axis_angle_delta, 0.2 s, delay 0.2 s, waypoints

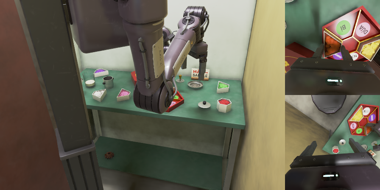R 375 24 249, 0 0 -100, 0 100 0, 110. L 389 292 39, 0 0 -100, -64 -76 0, 56. Base. Camera -116 -687 642, 31 81 -50, 92 -39 -5

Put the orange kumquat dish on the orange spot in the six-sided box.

right position: 0.0 0.0 0.0; rotation: 0.80 -0.60 -0.05 0.1
left position: 0.0 -0.1 -0.2; rotation: -0.75 -0.63 -0.18 0.3; gripper: 7.8
base: 0.0 0.0 0.0
